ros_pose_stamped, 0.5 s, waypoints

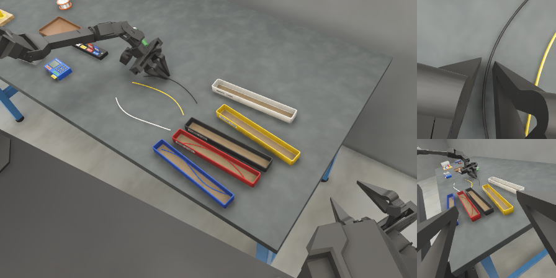R 329 -493 192, 53 84 -12, 85 -53 3, 66. L 604 162 11, 5 -59 -81, -100 -8 -1, 14. Camera -56 -451 850, 47 34 -81, 48 -87 -9
right_pose: {position: {x: 0.3290, y: -0.4925, z: 0.1918}, orientation: {x: -0.651, y: -0.372, z: -0.583, w: 0.312}}
right_gripper: {position: 0.0660}
left_pose: {position: {x: 0.6045, y: 0.1622, z: 0.0115}, orientation: {x: 0.697, y: -0.646, z: 0.230, w: 0.208}}
left_gripper: {position: 0.0141}

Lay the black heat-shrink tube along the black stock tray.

right_pose: {position: {x: 0.3289, y: -0.4925, z: 0.1919}, orientation: {x: -0.650, y: -0.372, z: -0.584, w: 0.312}}
left_pose: {position: {x: 0.6032, y: 0.1618, z: 0.0114}, orientation: {x: 0.697, y: -0.646, z: 0.228, w: 0.210}}
left_gripper: {position: 0.0025}
